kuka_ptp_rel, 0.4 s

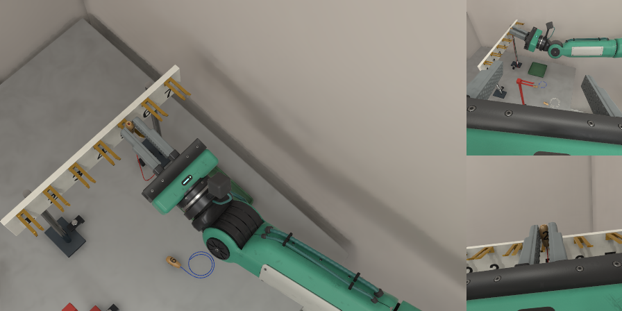R joints 27 4 -21 57 34 25 156, 822 -161 320, 96 10 25, 10 -99 4, 12. L joints 30 53 -30 115 102 -49 133, 561 169 505, 31 -87 -37, -95 -29 -11, 110. Torso joints 931. Camera 466 -7 1181, 25 -26 -93, -66 -75 3

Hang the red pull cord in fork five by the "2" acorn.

R: PTP_REL {A1 0.07, A2 0.11, A3 -0.21, A4 -0.27, A5 -0.06, A6 0.36, A7 0.24}
R: GRIP(45.3)
